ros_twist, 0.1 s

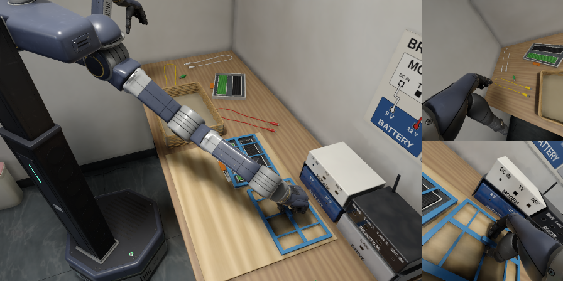R 124 -816 33, 3 -3 -100, 74 -68 4, 24, tips 15 27 125, 23 66 126, 6 67 125, -10 40 66, -21 39 60. L 487 23 357, 0 0 -100, -100 0 0, 96, tips 15 12 123, 21 -106 124, 4 -106 125, -13 -107 122, -28 -104 102. Base. Camera -442 -832 804, 65 34 -68, 46 -89 0

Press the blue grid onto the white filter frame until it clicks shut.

right_twist: {linear: {x: 0.000, y: 0.000, z: 0.000}, angular: {x: 0.00, y: 0.00, z: 0.00}}
right_gripper: {position: 0.018}
right_thumb: {thumb_x: -0.001, thumb_y: 0.053, thumb_z: 0.003}
right_index: {index_x: -0.001, index_y: -0.057, index_z: -0.004}
right_middle: {middle_x: -0.001, middle_y: -0.037, middle_z: 0.004}
right_ring: {ring_x: 0.000, ring_y: 0.000, ring_z: 0.000}
right_little: {little_x: 0.000, little_y: 0.000, little_z: 0.000}
left_twist: {linear: {x: 0.000, y: 0.000, z: 0.000}, angular: {x: 0.00, y: 0.00, z: 0.00}}
left_gripper: {position: 0.096}
left_thumb: {thumb_x: 0.000, thumb_y: 0.000, thumb_z: 0.000}
left_index: {index_x: 0.000, index_y: 0.000, index_z: 0.000}
left_middle: {middle_x: 0.000, middle_y: 0.000, middle_z: 0.000}
left_ring: {ring_x: 0.000, ring_y: 0.000, ring_z: 0.000}
left_little: {little_x: 0.000, little_y: 0.000, little_z: 0.000}
cmd_vel: {linear: {x: 0.000, y: 0.000}, angular: {z: 0.00}}
